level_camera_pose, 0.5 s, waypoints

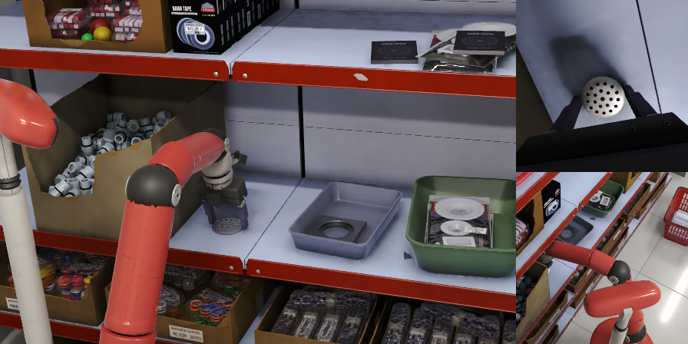R -127 965 1843, 9 98 19, 91 0 -42, 77. Camera 981, -2 41 91, 100 6 0
R468741711509598519591500458077

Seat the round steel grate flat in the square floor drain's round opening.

R469738710509598519591500458066
